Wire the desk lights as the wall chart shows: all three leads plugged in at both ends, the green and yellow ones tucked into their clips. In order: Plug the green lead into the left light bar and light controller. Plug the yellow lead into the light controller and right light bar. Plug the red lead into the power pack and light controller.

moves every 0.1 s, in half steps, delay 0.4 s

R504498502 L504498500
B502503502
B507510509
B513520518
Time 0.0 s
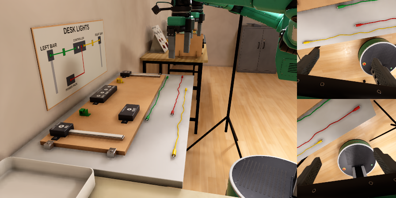C521 R566537581500600501555499584110e641493635 L527537454500600500555500584110e595494391

B519530525
B525538532
B529545538
B532550543
B533553545
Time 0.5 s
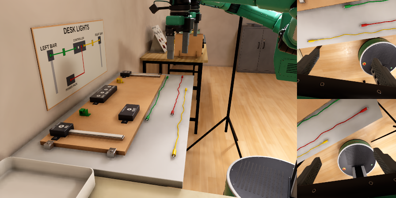C521 R557537573500600500551500586110e633493632 L524536445500600500552500586110e594494386

B533553546
B532552545
B531549542
R505498503 B528544538
R504498502 B524536532
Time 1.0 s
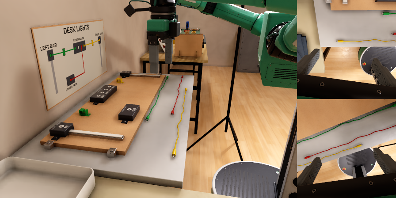C521 R521537537500600501537499593110e589493608 L507537405500600500538500593110e587494359

B519528524
B512519516
B505509507
hold
hold
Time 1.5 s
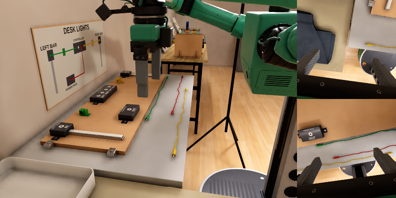C521 R494537498500600501524499597110e549493578 L500537366500600501524499597110e585494331

hold
hold
hold
hold
hold
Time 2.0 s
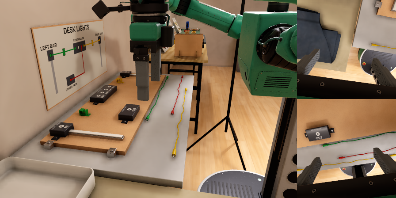C521 R491537494500600501522499598110e542493571 L500536362500600500522500598110e585493326

hold
hold
hold
R503500499
R505500496496502500500
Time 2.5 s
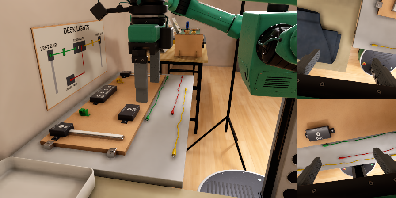C521 R491537493500600501522499598110e542493571 L499537361500600500522500598110e585494326

R506502489488504498500e500502504
R507504481481508497500e503500508
R509504473477510497500e503502511
R510504467471512494500e506502514
R511500461464518491500e508502520
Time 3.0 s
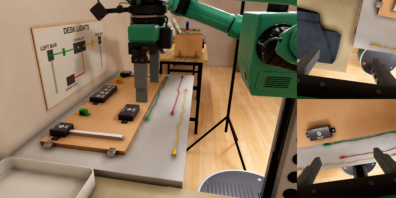C521 R491538492500600498523502597110e542493571 L499537361500600500522500598110e585494326

R511496456458522490500e508504524
R509488453453528487500e510504528
R504480453450532483500e512504529
R498470456447538481500e513504531
R492460460444544478500e514506534
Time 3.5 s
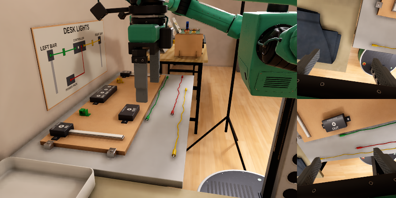C521 R493539483504596471536525590110e544493575 L499537361500600500522500598110e585494326

R480454469444548473500e516506535
R466448483441554470500e517508536
R454446498441558467500e519508537
R441448519441562465500e519508537
R431454537444564464500e519510537
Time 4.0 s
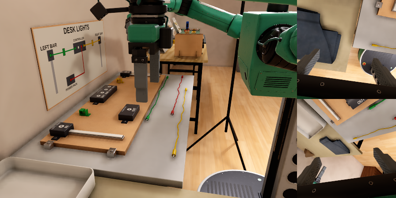C521 R492532470501570429569551551110e547493584 L499537361500600500522500598110e585494326

R426464556447566463500e520510535
R423480575450566463500e521510533
R424492591454566463500
R431506602458566464500
R441518609461564466500
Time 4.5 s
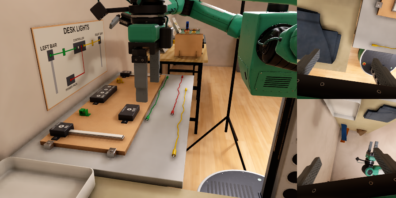C521 R476519474468529410592531477110e553494594 L499537361500600500522500598110e585494326

R453530613466560466500
R463536611471556469500e518506523
R475540604475552474500e514510521
R487542595479546476500
R494540580483538480500
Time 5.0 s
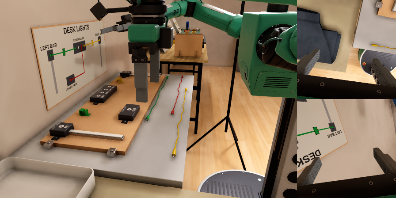C521 R457521500425515436562481424110e560496603 L499537361500600500522500598110e585494326

R501534568488532485500
R503526551490524488500
R504516536496516491500
R504508518498510495500
R503500506
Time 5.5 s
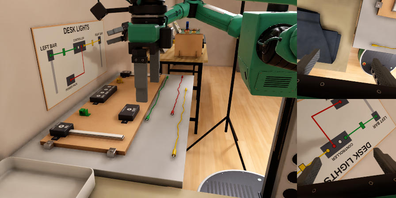C521 R451532526408525469517454413110e565497609 L499537361500600500522500598110e585494326

hold
hold
hold
hold
R504498502
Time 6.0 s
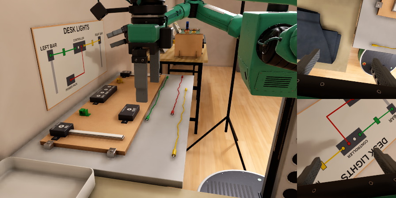C521 R451536532407529478505450413110e566497610 L499537361500600500522500598110e585494326

R505496503
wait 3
R513508514499506497496 L509522500504500497496
R526518527499516493489 L516548499508502493489
R539528538501524489500 L522574498513504489500
R548536547500530487493 L524592501516504486493
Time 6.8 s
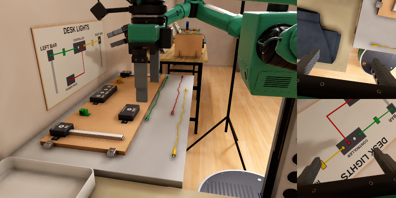C521 R452535533407529478505450413110e566497610 L499537361500600500522500598110e585494326

R551542554498532486500 L521600516517508484500
R552542556499532484493 L519596532515512483492
R554544557499534484500 L514588552515518483500
R555542555501534485492e504494500 L508576563515522485492
R549538548501532485500 L503552567513522489500e439676513
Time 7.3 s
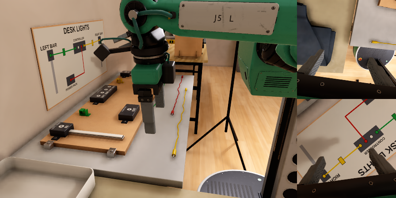C521 R460543542407537497483451415092e569497613 L503556361510599511524487596092e585504322

R544532541500528487500 L503528569510522489500e439654527
R542530540499524488494 L502516573507524490493e433610537
R546532546499526488500 L501510589504528493500e425576545
R549536548500530487494 L499506601504534493493e415554551
R549536545500530487500 L498502605501538494500e408530556
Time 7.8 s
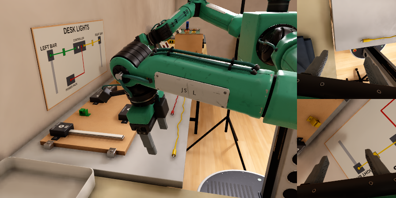C521 R474554556416550524452455425077e572496615 L505576376527594521538469587076e575533322

R548534543500528487494 L498502603498538495493e411506555
R548532543500528487500 L500504604496540498500e408488560
R548530543500526487494 L501506602494542499494e410482564
R549532541500526487500 L501510602490544502500e410480573
R549532541499528488494 L500512599487544502492e409472584
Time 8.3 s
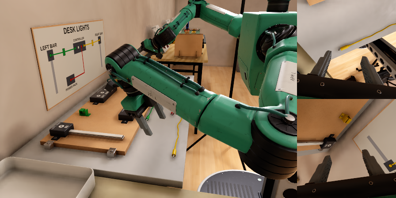C521 R486563568432559543429462440059e573497616 L504579402539591513561464571055e554552334

R550534542500530487500 L499518597484548505500e411468594
R553534546500530487493 L499524594480550508492e416466605
R555534546500530487500 L497528589476550512500e422462615
R557536546500530487493 L495528579474550516493e433456616
R559538546499532484500 L494528569471550517500e443450619
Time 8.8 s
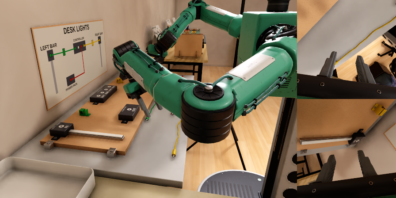C521 R499573579453566558412471461047e574500618 L504582430539591487585469543041e529547354

R561538547499534484491 L489526560468548517494e454452618
R566542550500538482500 L487520547469542520500e467456611
R570544552500540482495 L486516536471536521500e477458601
R563538544501534485500 L488510523476526517500e486470579
R548526534500526487500 L494504512486516511500e494476551
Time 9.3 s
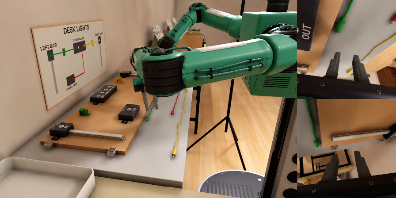C521 R514583592481571568402484489024e577505621 L502590452513585450599487503020e509535385

R529514517500518491500 L496502503493510505500e498480530
R516506508500510496500 L498500499496504503497
R508500502 L501498498499502502497e500492509
R503498499
hold
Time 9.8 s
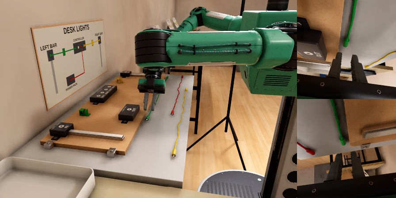C521 R530593605513571569402499520019e581510625 L499594460486572432598499479020e504525408

L501500498
hold
hold
hold
hold
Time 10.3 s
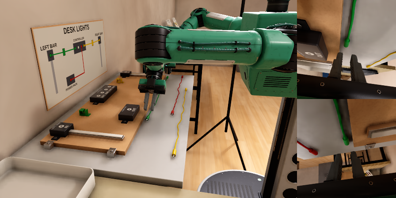C521 R531594605516571569403500522019e582512626 L499594460484571431597500477017e503522411

R502498496 L502498496
R500498496
L502498496
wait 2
R503504490500498500500 L506504505499498502500e499498515
R503512481500496500500 L508512511499496502500e499494529
R501518480 L506516514e500486531
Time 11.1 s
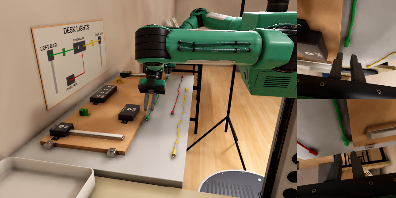C521 R531594605516571569402500522019e581512626 L499594460484571431597500477017e503522410

R500520482 L507518513e500482534
R501520489 L505520507e501484525
R501518494 L504518502e501492521
R502514496 L503514499e501496516
R504510497 L503512499e501492512
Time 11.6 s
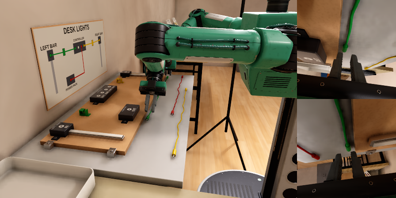C521 R531598602514571569402500520019e579513625 L500597462485570431598500479017e503520415

R505504498 L505506498e502490514
R508500497 L509502496e502488510
R513498496 L514500494e501492503
R517498493 L516498495
R513498496 L512498495
